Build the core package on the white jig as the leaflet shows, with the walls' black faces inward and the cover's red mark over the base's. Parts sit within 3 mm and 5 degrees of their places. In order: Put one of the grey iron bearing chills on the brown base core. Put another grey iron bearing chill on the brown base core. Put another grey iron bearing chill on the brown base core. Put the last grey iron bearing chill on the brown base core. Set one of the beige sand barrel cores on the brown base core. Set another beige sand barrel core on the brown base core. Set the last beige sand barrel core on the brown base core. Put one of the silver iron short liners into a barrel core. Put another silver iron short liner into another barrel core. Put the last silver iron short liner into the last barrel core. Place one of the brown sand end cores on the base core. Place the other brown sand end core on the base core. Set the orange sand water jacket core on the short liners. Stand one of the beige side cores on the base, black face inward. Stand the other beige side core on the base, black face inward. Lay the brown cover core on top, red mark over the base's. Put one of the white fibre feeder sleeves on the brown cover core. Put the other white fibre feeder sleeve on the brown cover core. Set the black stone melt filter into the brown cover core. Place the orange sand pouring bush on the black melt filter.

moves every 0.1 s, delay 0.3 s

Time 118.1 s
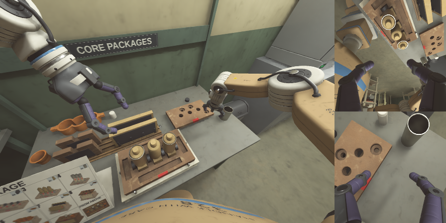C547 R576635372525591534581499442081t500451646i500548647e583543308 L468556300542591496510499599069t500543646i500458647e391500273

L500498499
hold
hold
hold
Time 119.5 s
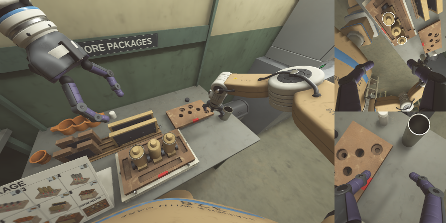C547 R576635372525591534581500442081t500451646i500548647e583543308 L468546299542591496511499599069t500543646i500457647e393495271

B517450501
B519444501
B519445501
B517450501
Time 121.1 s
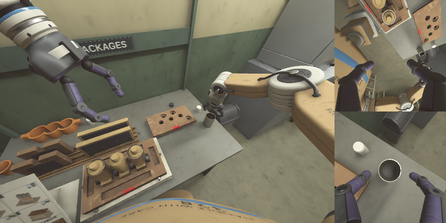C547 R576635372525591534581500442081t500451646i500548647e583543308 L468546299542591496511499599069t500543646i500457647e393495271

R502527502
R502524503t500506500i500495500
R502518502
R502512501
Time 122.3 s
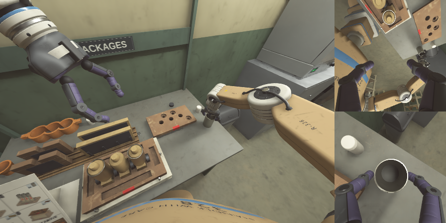C547 R577649374525591534581500442067t500458646i500541647e576555307 L468546299542591496511499599069t500543646i500457647e393495271

Rt500501499
Rt500511498i500482498
R501494497t500523494i500464491
R500488496t500532490i500454484e506496500
R496476494
R491465489t500533489i500454483
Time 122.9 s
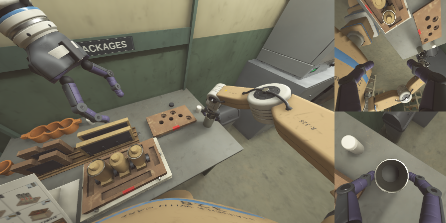C547 R577649374525591534581500442061t500463646i500541647e576555307 L468546299542591496511499599069t500543646i500457647e393495271

R483456482
R475452475
R470452470e500467502
R466453467e490466502
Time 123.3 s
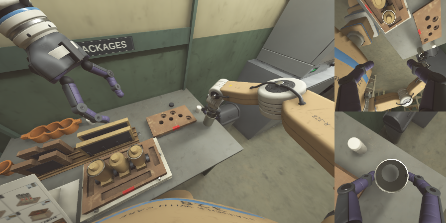C547 R576644373525591534581500442058t500465646i500539647e581549307 L468547299542591496511499599069t500543646i500457647e392495271

R465455465e482459500
R464457465e473451497
R464458464e466448493
R465458464e465450488
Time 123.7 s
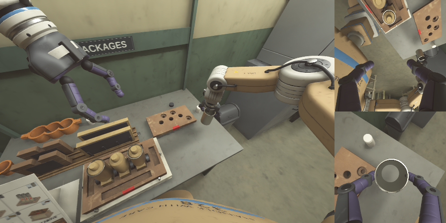C547 R563623361524590535581501442058t500465646i500539647e584535308 L468546299542591496511499599069t500543646i500457647e393495271

R465458464e463453483
R466458464e465457479
R466457464e466459475
R466459465499501500500e467463471
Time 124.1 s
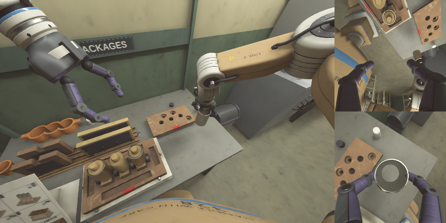C547 R548606347524590535582501442058t500465646i500539647e573515305 L468547299542591496511499599069t500543646i500457647e393495271

R466459466e468466469
R470463468e474475472
R476470474499501500500e479481476
R484480482e484486480
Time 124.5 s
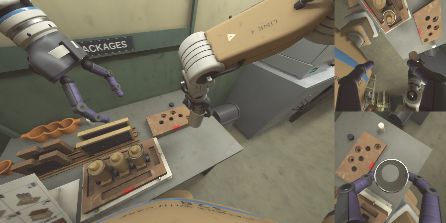C547 R535591335524590535581501442058t500465646i500539647e559497295 L468546299542591496511499599069t500543646i500457647e393495271

R492488491e490492488
Re496497495
R501497499500500500500
hold
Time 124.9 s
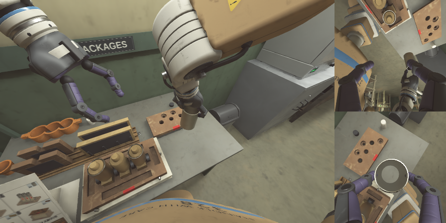C547 R524578324525590535581500441058t500465646i500539647e551487285 L468546300542591496511499599069t500543646i500457647e393495271

R501498498
hold
B499502500
B498507500
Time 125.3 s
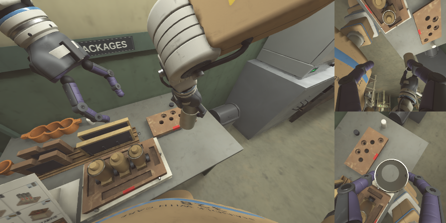C547 R522577323525591534581500441058t500465646i500539647e550486283 L468546300542591496511499599069t500543646i500457647e393495271

B495515500
B492524500
B489532500
B486538501
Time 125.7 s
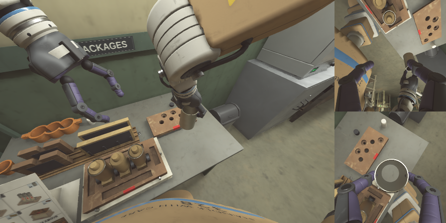C547 R522577323525591534581500441058t500465646i500539647e549486283 L468546300542591496511499599069t500543646i500457647e392495271

B484545501
B483549501
B481553501
B480556501
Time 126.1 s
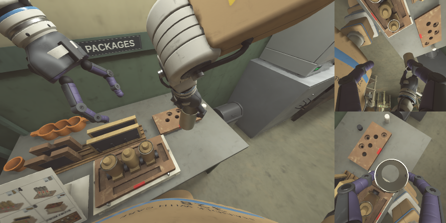C547 R522577322525591534581500441058t500465646i500539647e547486282 L468546299542591496511499599069t500543646i500457647e390495269

B480557500
B481555500
B481553501
B483550501
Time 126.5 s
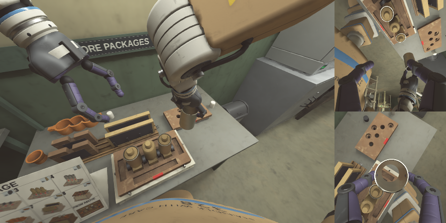C547 R522577323525591534581500441058t500465646i500539647e549486283 L468546299542591496511499599069t500543646i500457647e393495271

B484546501
B486540501
B488533501
B491525500
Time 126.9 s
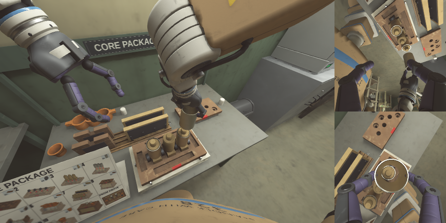C547 R523577323525591534581500441058t500465646i500539647e550486284 L468546300542591496511499599069t500543646i500457647e394495272

B494517500
B497509500
R502498499
hold
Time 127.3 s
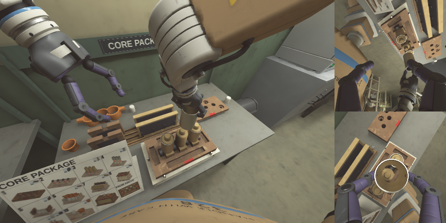C547 R523577323525590534581500441058t500465646i500539647e552486284 L469546300542590496511499599069t500543646i500457647e395495272

hold
hold
R499504498
R499512499
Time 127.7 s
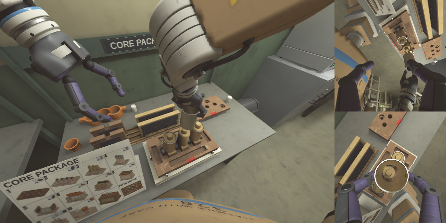C547 R523577323525591534581500441058t500465646i500539647e551486284 L469546300542591496511499599069t500543646i500457647e394495272

R499521500 L502499499
R499526501
R499527500
R499525499
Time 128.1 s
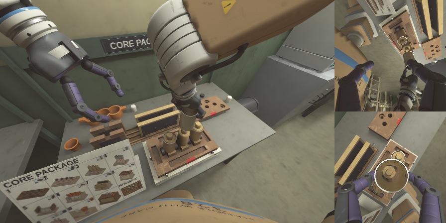C547 R522580323525591534581500441058t500465646i500539647e549488285 L468546300542591496511499599069t500543646i500457647e393495271

R500519499
R501515498e498517512
R502514498e499517512
R502516499
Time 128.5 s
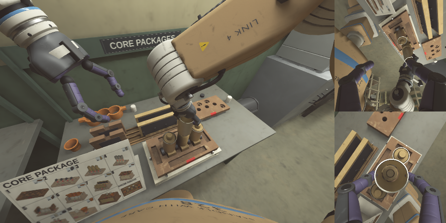C547 R521591323525591534581500441058t500465646i500539647e546495289 L468546300542591496511499599069t500543646i500457647e393495271

R501521499
R500525498e494524511
R501528498e496530514
R501529499t500531490i500453482
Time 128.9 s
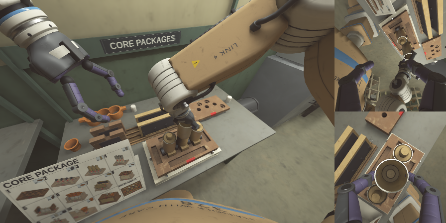C547 R521598324525591534581500441058t500465646i500539647e545501294 L468546300542591496511499599069t500543646i500457647e393495271

R501527499
R501522499
R501514498
R501507498
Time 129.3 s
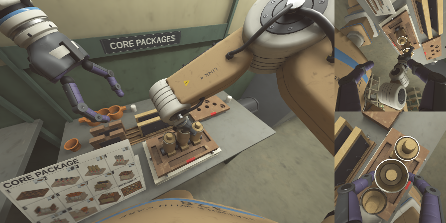C547 R521611324525591534581499441058t500465646i500539647e543512298 L468547300542591496511499599069t500543646i500457647e393495271

R501502499
R501499499
hold
hold
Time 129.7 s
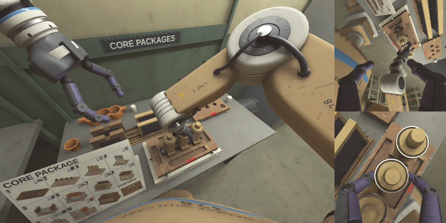C547 R521619324525591534581500441058t500465646i500539647e541518300 L468547300542591496511499599069t500543646i500457647e393495271

R501500499t500516497i500474495 L493509502500504502500t500506500i500494500
R501501499t500499500i500499500 L484521506501509504500e499503501
Rt500498500i500502500 L476531510501513505500e499502501
Rt500496500i500504500 L471538513502516506500i500497500e501504504
Rt500491500i500507500 L468542514502517507500
